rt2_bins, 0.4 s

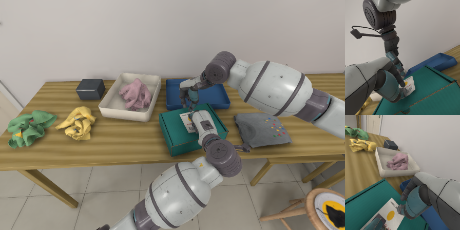R 745 -121 924, -10 3 -99, 84 54 -7, 4, tips 21 40 153, 24 76 155, 9 54 93. L 649 -142 902, 57 13 -81, -79 -20 -59, 0, tips 22 -47 152, 24 -71 155, 9 -54 93. Base. Head -5 46. Camera 198 -5 1436, 70 -6 -71, -8 -100 0

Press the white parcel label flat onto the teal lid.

0 123 127 130 121 116 184 245 128 128 128 128 128 128 128 128 128 128 128 128 128 128 128 188 128 126 129 128 128 128 128 128 128 128 128 128 128 128
